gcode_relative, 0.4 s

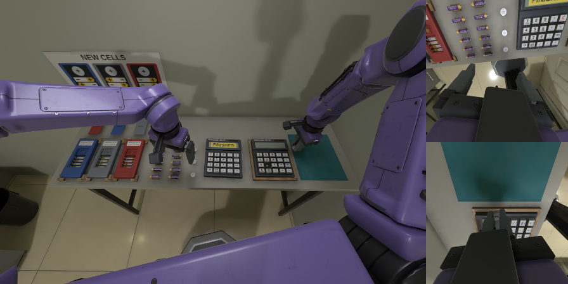R 419 -430 64, 0 0 -100, -100 3 0, 15. L 408 44 182, 0 0 -100, -50 -87 0, 94. Base. Camera 120 -15 649, 55 -12 -83, -21 -98 0

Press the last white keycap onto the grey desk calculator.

T1 G91 G1 X-26.7 Y85.1 Z-0.5 A0.2 B0.3 C-7.2 S0.0
